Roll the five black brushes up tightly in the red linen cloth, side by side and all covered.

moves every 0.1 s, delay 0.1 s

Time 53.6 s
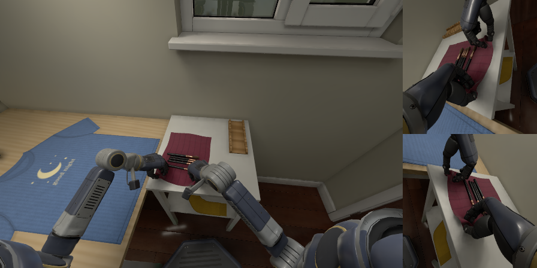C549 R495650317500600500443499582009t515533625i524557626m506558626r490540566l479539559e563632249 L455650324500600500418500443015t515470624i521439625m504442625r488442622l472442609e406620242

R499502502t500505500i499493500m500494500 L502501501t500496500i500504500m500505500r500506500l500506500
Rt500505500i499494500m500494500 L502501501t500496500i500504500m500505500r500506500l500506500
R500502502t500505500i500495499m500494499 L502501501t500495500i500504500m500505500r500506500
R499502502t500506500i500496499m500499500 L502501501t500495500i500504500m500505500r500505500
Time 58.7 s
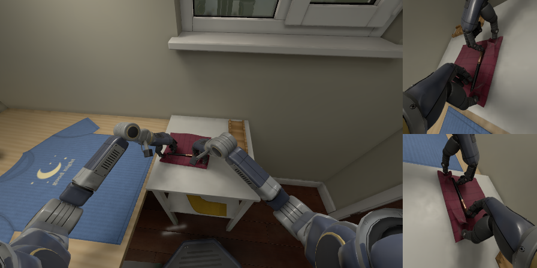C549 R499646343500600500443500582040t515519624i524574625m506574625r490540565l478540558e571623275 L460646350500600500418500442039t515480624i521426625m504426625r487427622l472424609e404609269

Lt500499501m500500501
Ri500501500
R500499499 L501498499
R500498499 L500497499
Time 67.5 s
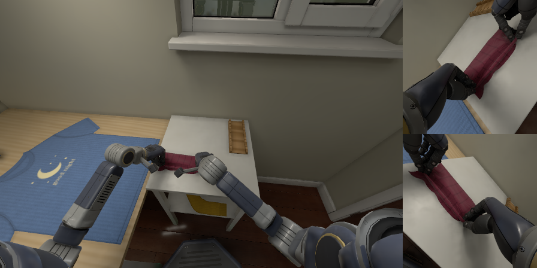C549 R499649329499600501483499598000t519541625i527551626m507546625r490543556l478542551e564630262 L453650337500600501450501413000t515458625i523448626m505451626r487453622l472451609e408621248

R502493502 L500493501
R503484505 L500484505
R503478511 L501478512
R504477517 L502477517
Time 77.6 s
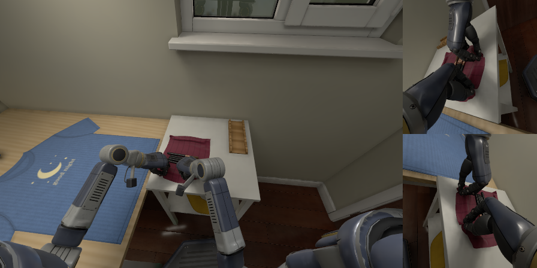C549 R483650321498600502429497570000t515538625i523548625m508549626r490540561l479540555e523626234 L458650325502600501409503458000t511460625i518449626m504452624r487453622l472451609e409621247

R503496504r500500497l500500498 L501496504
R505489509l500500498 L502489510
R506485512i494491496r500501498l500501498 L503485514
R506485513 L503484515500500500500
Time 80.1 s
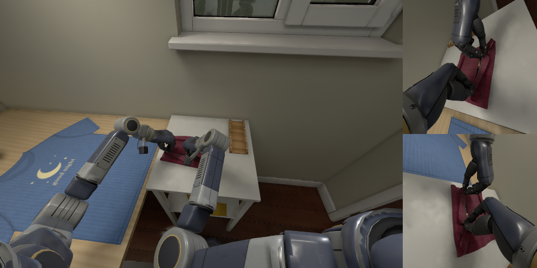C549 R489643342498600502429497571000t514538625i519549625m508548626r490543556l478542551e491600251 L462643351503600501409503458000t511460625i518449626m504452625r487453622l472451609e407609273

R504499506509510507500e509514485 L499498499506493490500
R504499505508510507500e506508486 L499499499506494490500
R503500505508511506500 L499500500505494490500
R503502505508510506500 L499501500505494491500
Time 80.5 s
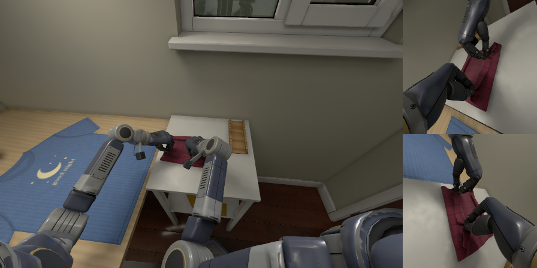C549 R489642345490599514441483579000t514537625i519549625m508548626r490543556l478542551e494606245 L462643351516598510415519450000t511460625i518449626m504452625r487453622l472451609e408615264

R503504503507509505500 L500504499504495494500
R503506501506507504500 L500506499503496496500
R502504500504504502500
hold
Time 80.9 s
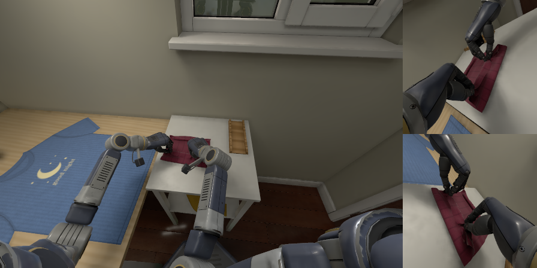C549 R490644347485596526454470584000t514537625i519548625m508548626r490543556l478542551e497608238 L462645351525595518422531446000t511460625i518449626m504452625r487453622l472451609e412621257

hold
L501500499
hold
hold
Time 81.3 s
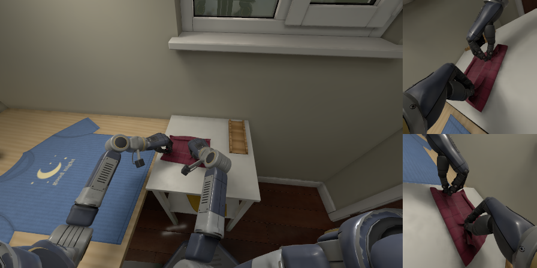C549 R490645347486595527455469584000t514537625i519548625m508548626r490543556l478542551e497608238 L461645352525595518422531445000t511460625i518449626m504452625r487453622l472451609e412621257

R500499500t503523490i501489495m497491494r500500501 Lt506479491i502514494m500502498r500499500l500498500
Rt502511495i503498498m498500497r500499502l501498502 L502499500t505491496i503504498m500495500r500492500l499492501
R501499502500501500500t501497498i503512501m499512499r500499505l500499504 L502499502500499500500t504506499i502489501m500490501r500486500l499486501
R502499503500502500500t500491499i501516501m501516500r500498505l500498505 L501499504500497500500t503512501i500486501m500486502r500485500l500485500
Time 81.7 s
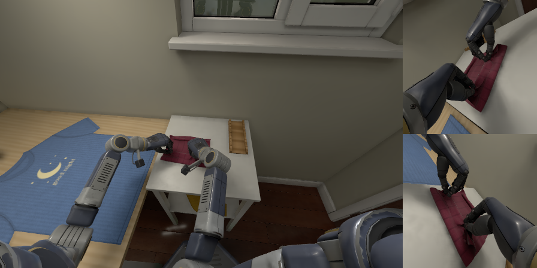C549 R490645347486595527455469584000t515538625i523549625m506549625r490543557l479541551e497608238 L462645352525595518422531445000t512459624i521449626m504450624r487451622l472449610e412621257

R504499506500504500500t500489501i500515501m501514501 L501499507500496500500t503514501i500486500m500489501r501490500l501492499
R506499510500506500500t500493501i500507500m500507501r500500502l500500502 L501499510500494500500t500508501i500494499l501495499
R507499513500508500500m500501500r500500502l501500502 L500499513500492500500t500502500i500499499r500498500e498497506
R506500515500509500500i500499500r500500502e495495510 L501499515500491500500
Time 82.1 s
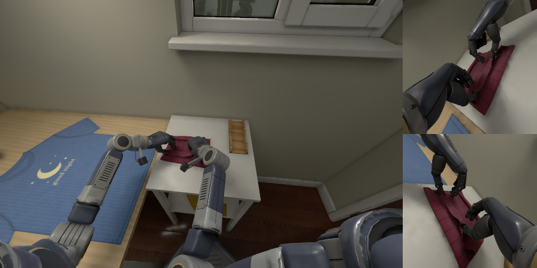C549 R491644350487595528459470586019t515530624i523564626m507564625r490541562l478539556e495606240 L462645354525595519425531442019t515470625i521435626m504437626r488436622l472436609e413620259

R506501516501510500500r500500502l500500502e498498509 L502500517500490500500i500501500
R506501515501511500500r500500502l500500502e496494509 L502501517501489500500
R506496514500511500500e493490509 L502496514501489500500
R505490511500510500500r500499501e493490508 L501490511500489501500
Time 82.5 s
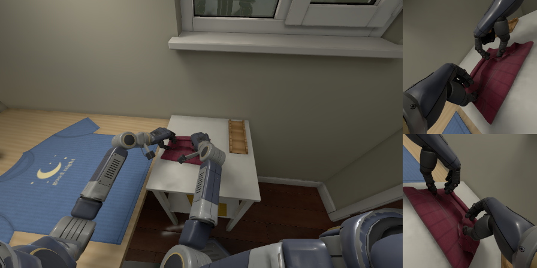C549 R494645358492595530474469591020t515529624i523564626m506564625r490541564l478539559e493604244 L462645363521595523436531430020t515471625i521435625m504436626r487435622l472433609e413619261

R506484505499507500500r500499501e496494507 L499482508499490502500
R506478500497502500500e498497508 L498476504498491502500
R507476499496500499500e500499510 L497475502497492502500
R507478499496500499500e501500510 L497476502496493503500
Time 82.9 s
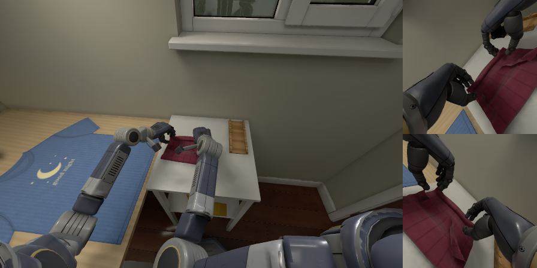C549 R496638361495596528483472594020t515529624i523564626m506564625r490540566l479539560e491601247 L461639367516596524447529420020t515471625i521436625m504436626r487435622l472433609e413618265

R505486498e501500507 L499485501498495502500
R502495499499500500500e500500504
L500499498500500500500
hold
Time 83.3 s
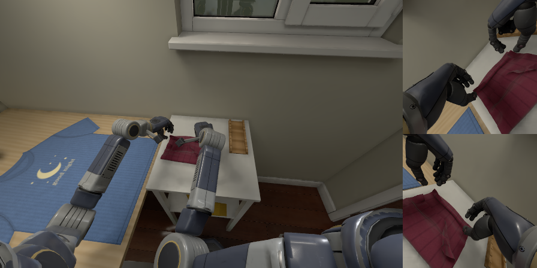C549 R498632361496597524483476595020t515529624i523564626m506564625r490540566l479539560e491601249 L460632367512597522452525416020t515471625i521436625m504436626r487435622l472433609e411615268

hold
hold
hold
R502500497
R502502495e504505497
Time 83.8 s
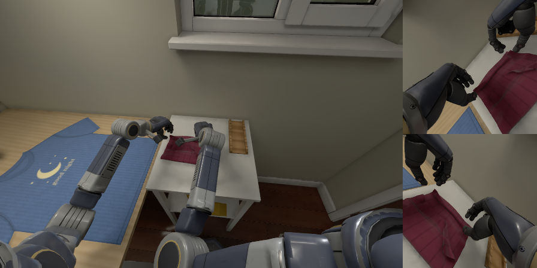C549 R498632361496597524483476595020t515529624i523564626m506564625r490540566l479539560e491601249 L459632367512597521452525416020t515471625i521436625m504436626r487435622l472433609e411615268

R502504494500501499500e507510495
R503505492e510514493
R503505490501500499500e513517490
R503505488502500499500e517520488
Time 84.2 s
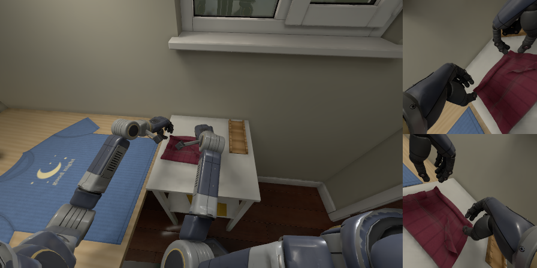C549 R498634358497597524483476596020t515529624i523564626m506564625r490540566l479539560e494605247 L459632367512597521452525416020t515471625i521436625m504436626r487435622l472433609e411615268

R504506486e521522487
R504505485502500499500e525523487
R503504485503500499500e530525487
R502503484503500499500e535525488
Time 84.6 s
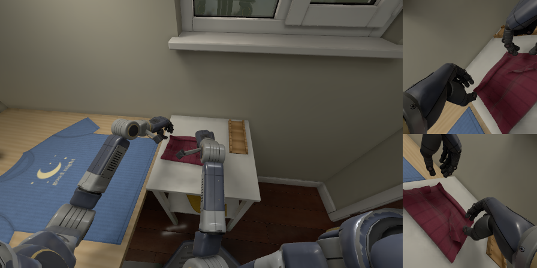C549 R500637352499596527483473595020t515529624i523564626m506564625r490540566l479539560e503615240 L459632367512597521452525416020t515471625i521436625m504436626r487435622l472433609e411615268

R502501484503499499500e539524490
R501498484504497500500e542522492
R499497483504496501500e545520494
R497496482504496501500e548517498
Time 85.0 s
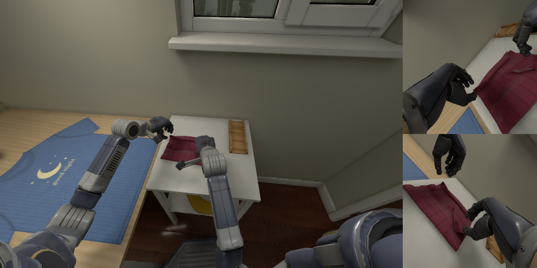C549 R500637346499594533480468592020t515529624i523564626m506564625r490540566l479539560e521626235 L459632367512597521452525416020t515471625i521436625m504436626r487435622l472433609e411615268

R496495481504495501500e550514502
R495494480504494501500e550511505
R493493480504494502500e549507509
R492492480504493503500
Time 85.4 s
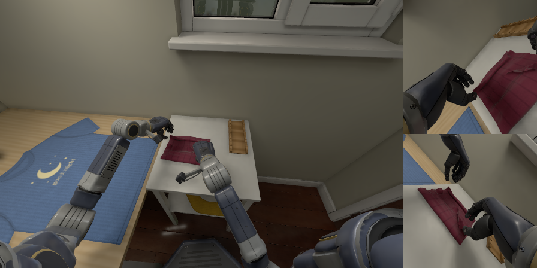C549 R497634338494592539473461588020t515529624i523564626m506564625r490540566l479539560e543632236 L459632367512597521452525416020t515471625i521436625m504436626r487435622l472433609e411615268

R492493479503492503500
R492493479502492502500
R493493479501492502500e536494519
R493494479501493502500e535491522
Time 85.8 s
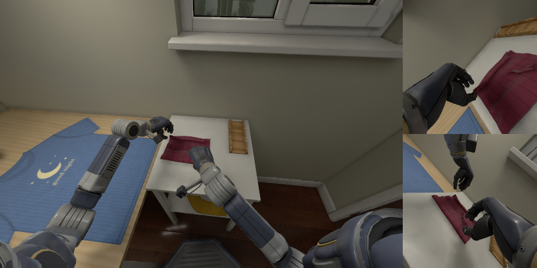C549 R493631329486590542465456583020t515529624i523564626m506564625r490540566l479539560e564632243 L459632367512597521452525416020t515471625i521436625m504436626r487435622l472433609e411615268

R494495480501493502500e531489523
R495496482500493502500e526489522
R496496483499494501500e522489520
R497497485499495501500e517489518
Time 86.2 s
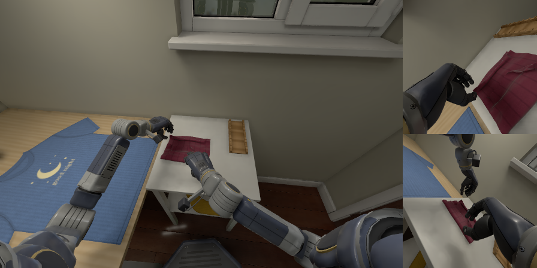C549 R490629321479589540458455578020t515529624i523564626m506564625r490540566l479539560e579627253 L459632367512597521452525416020t515471625i521436625m504436626r487435622l472433609e411615268

R498498488500496501500e514490516
R498498490500496500500e511492513 L501500499
R499498492500497500500e507494509
R500499495e504496505
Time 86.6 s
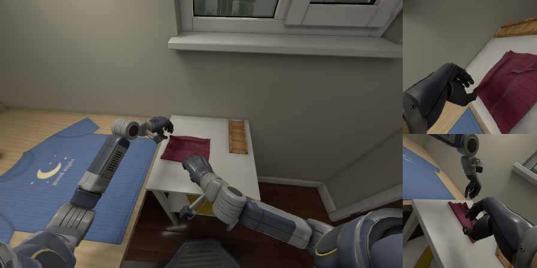C549 R489628316477589539453455576020t515529624i523564626m506564625r490540566l479539560e585623260 L459632367512597521452525416020t515471625i521436625m504436626r487435622l472433609e411615268

hold
hold
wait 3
Rt509505500i501509501m500503501
Rt533519494i503529500m500519505r500498510l500500502
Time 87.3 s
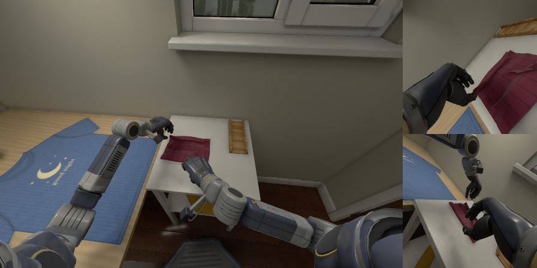C549 R489628315476589539453455576020t515529624i523564626m506564625r490540566l479539560e586622261 L460632367512597521452525416020t515471625i521436625m504436626r487435622l472433609e411615268

Rt547537480i503557489m500551501r497518544l498504524
Rt539551465i502561477m498574483r493568551l489533544
Rt511555457i500546473m498560477r493600520l485571530
Rt493539469r495579491l484575502
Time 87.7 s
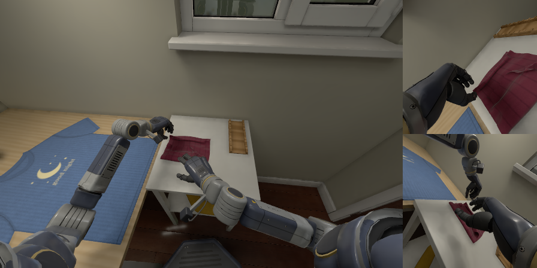C549 R489628315476589539453455576035t558555613i527609622m507602630r489545598l476539576e586622261 L460632367512597521452525416020t515471625i521436625m504436626r487435622l472433609e411615268

Rt487521484i500509491m499511491r499536482l489545485
Rt491506497i500503496m500508492r500510491
R500500500t495503499r500507493l498506494
R495508507500506500500t496502500i500501499l499505495
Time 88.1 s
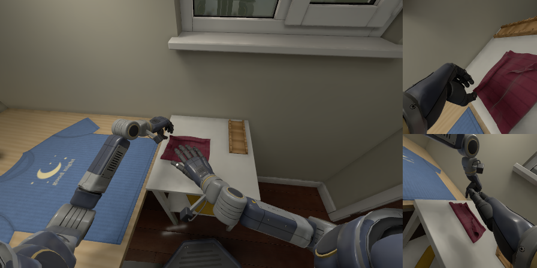C549 R489628315476589539453455576029t558603575i526642598m504650605r483639603l461618590e586622261 L460632367512597521452525416020t515471625i521436625m504436626r487435622l472433609e411615268

R489519515500514500500t495502500m500501499
R486524519500517501500t497501500r500501499
R485523520501518501500t500500499
R487522518501517500500t502499500
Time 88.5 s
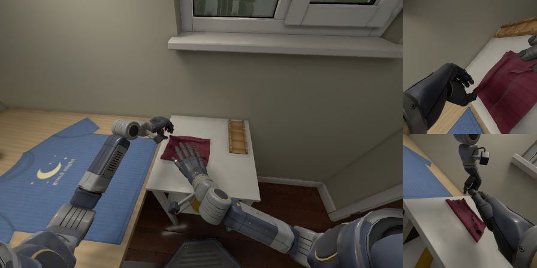C549 R485635321482589542466455583029t553605575i527644597m505654602r482645598l460623585e573629255 L460632367512597521452525416020t515471625i521436625m504436626r487435622l472433609e411615268

R490522514500514500500e429505437
R491521514500514500500e431494449
R489521518501516500500t501500500e432486469
R486522521501517500500e437482486
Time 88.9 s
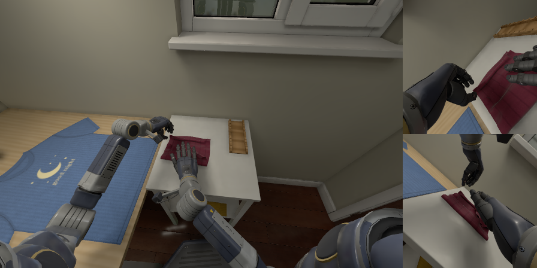C549 R480645329493590544487456589030t555604575i526643597m505654602r482645598l460623585e543631231 L460632368512597521452525416020t515471625i521436625m504436626r487435622l472433609e411615269

R486523522501518500500e444481501
R488523521501517501500
R492521515502511501500t501500500
R497519509501506500500
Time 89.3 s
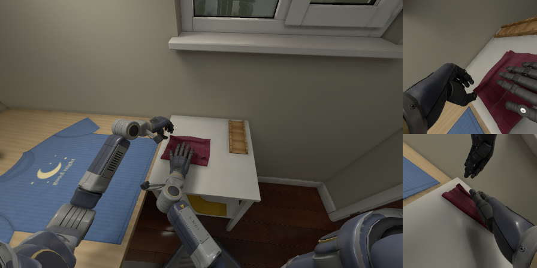C549 R475656338505590544511456589030t556604574i526643597m505654602r482645598l460623585e519624229 L460632368512597521452525416020t515471625i521436625m504436626r487435622l472433609e411615268

R500519504t499500500
R501517500t497501500 L501499499
R500510492
R499502485t499501500
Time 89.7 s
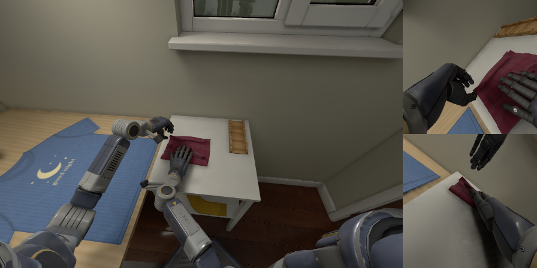C549 R473664341507589545515455588030t556604574i526643597m505654602r482645598l460623585e516623233 L460632367512597521452525416020t515471625i521436625m504436626r487435622l472433609e411615268

R498500481t501500500
R498499481
R498499481t499500500
R498500481t500499500
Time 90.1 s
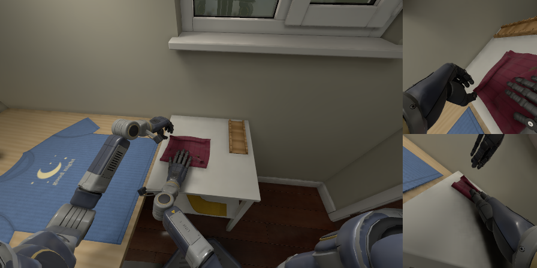C549 R472665334507589545515455588030t555604574i527644596m505654602r482645597l460623585e519624230 L460632368512597521452525416020t515471625i521436625m504436626r487435622l472433609e411615268

R497500481t501500500
R498497483
R499487490r500498502
R502477499r500499500
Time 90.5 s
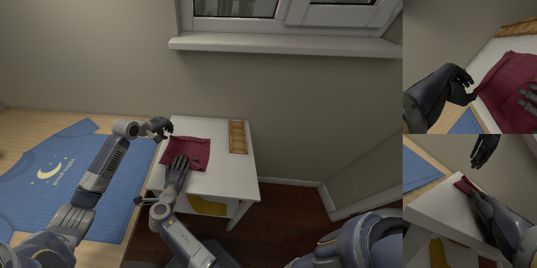C549 R471664326507589545515455588030t556604574i526644597m505654601r482645597l460623585e522625226 L460632368512597521452525416020t515471625i521436625m504436626r487435622l472433609e411615268

R509474507500499500500e502501500
R515476514500497500500r500501499
R523478522500495500500
R529479527500494501500
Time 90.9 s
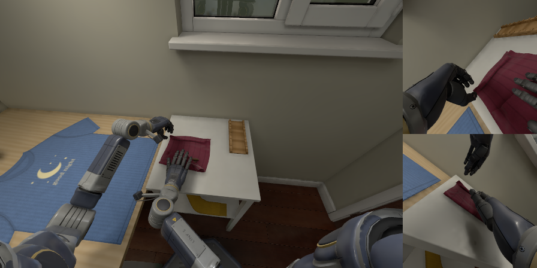C549 R474654328506589545513455588030t556604574i526644597m505654602r482644597l460623585e523625225 L460632368512597521452525416020t515471625i521436625m504436626r487435622l472433609e411615268

R531479528501494501500
R531480528501494500500
R530480528500494500500e501503514
R530480528500495500500e499503517
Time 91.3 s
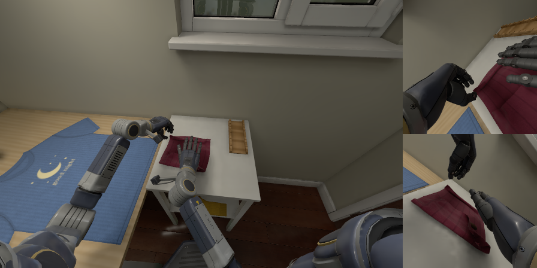C549 R486645341501589545505455589030t556604574i526644597m505654602r482645597l460623585e526627228 L460632368512597521452525416020t515471625i521436625m504436626r487435622l472433609e411615268

R530480528501494500500e497502519
R528481525501494500500e496501519
R517488514e498500512
hold
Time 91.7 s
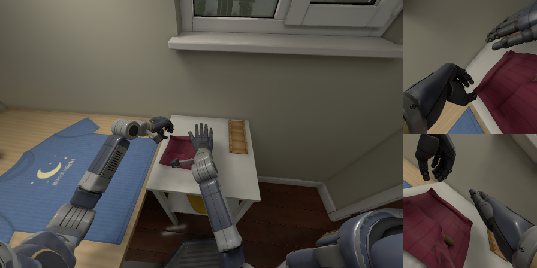C549 R499637353498589545497455589030t556604574i526644597m505654602r482645597l460623585e525627236 L460632367512597521452525416020t515471625i521436625m504436626r487435622l472433609e411615268

hold
R500500499
hold
R501500499
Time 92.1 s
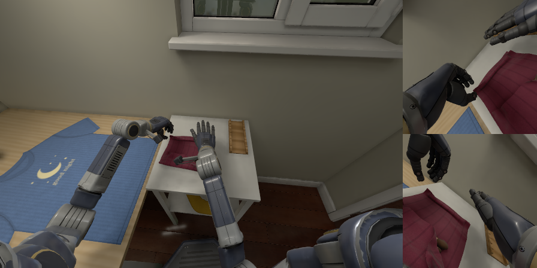C549 R500636355497589545497455589030t556604574i526644597m505654602r482645597l460623585e525628237 L460632367512597522452525416020t515471625i521436625m504436626r487435622l472433609e411615268

R501502497500499499500
R502506494499498497500
R503510489498497493500
R504515484497496490500
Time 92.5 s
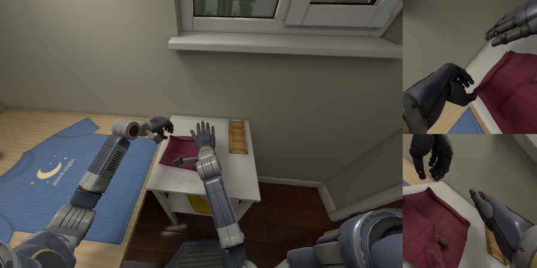C549 R501637354499589545495455589030t556604574i526644597m505654602r482645597l460623585e526628237 L460632367512597521452525416020t515471625i521436625m504436626r487435622l472433609e411615268

R507518482497495487500e519505493
R510519481497494484500
R512517481497493481500
R516513483498493480500e532506502
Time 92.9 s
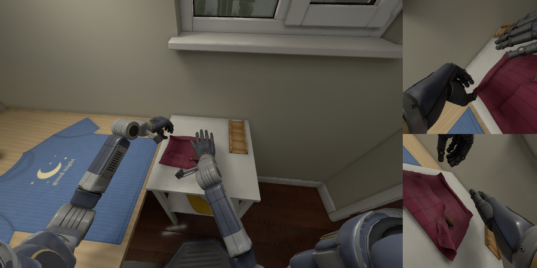C549 R504645346513590541479462590030t556604574i526644597m505654602r482645597l460623585e536631234 L460632367512597521452525416020t515471625i521436625m504436626r487435622l472433609e411615268

R518507487500492479500e534504506
R518501493502493480500e534503512
R516500500501496489500e533501518
R512501508499500504500e533499525
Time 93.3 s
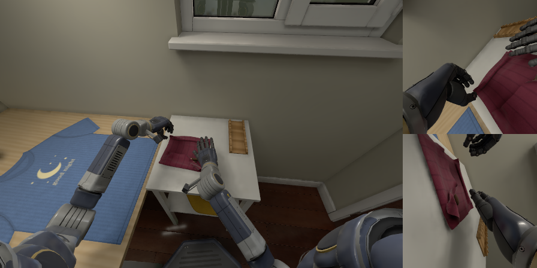C549 R512648341536582544459471586030t556604574i526644597m505654602r482645597l460623585e552633237 L459632368512597521452525416020t515471625i521436625m504436626r487435622l472433609e411615268

R507498516498504515500e531496531
R501490520499505520500e526494535
R494481521500504521500e520493537
R489476520500503520500
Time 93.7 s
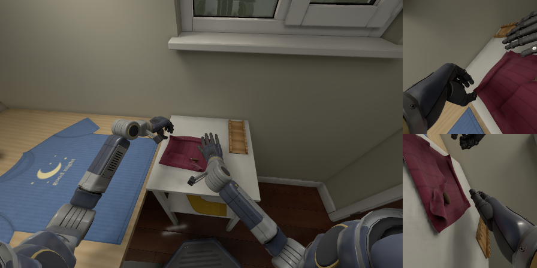C549 R514647348524588542467466588030t556604574i526644597m505654602r482645597l460623585e565631250 L459632368512597521452525416020t515471625i521436625m504436626r487435622l472433609e411615268

R485473518500502518500
R484474515500501515500
R486478510500501512500
R490484506501500509500
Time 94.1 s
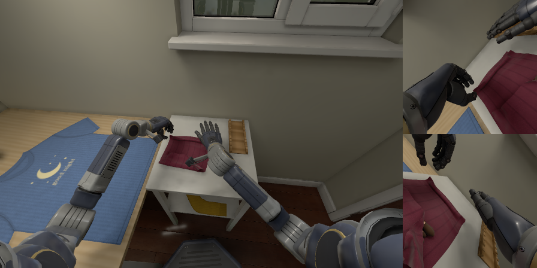C549 R508637355503591541479460589030t556604574i526644597m505654602r482645597l460623585e569628265 L459632367512597521452525416020t515471625i521436625m504436626r487435622l472433609e411615268

R495491503501500505500
hold
hold
hold
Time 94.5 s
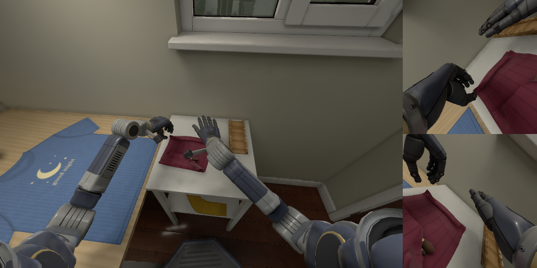C549 R504631358493591542484458589030t556604574i526644597m505654602r482645597l460623585e569626268 L459632367512597521452525416020t515471625i521436625m504436626r487435622l472433609e411615268

Rt505496502i500497503m500499501
Rt520476515i499488512m500491508r500487511l500497503
Rt519446534i498475521m501475518r503443523l503470518
Rt492421545i498469522m502466520r506406498l513431509
Rt447411535m502467514r507416457l517424477
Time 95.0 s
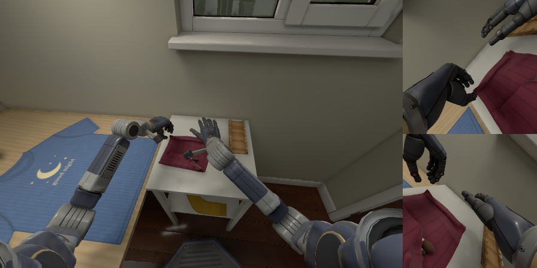C549 R504632358493591542484458589041t575581589i525631609m505642612r483624613l461614593e569627268 L459632367512597521452525416020t515471625i521436625m504436626r487435622l472433609e411615268

Rt447436517i499486507m501478506r505456451l511451460
Rt462465501m500488502l508486469
Rt486486497r500499493l504499489
Rt492500500i500498501m500497500r500500495l501500494 Lt500501500i500499500m500498500r500499500l500498500
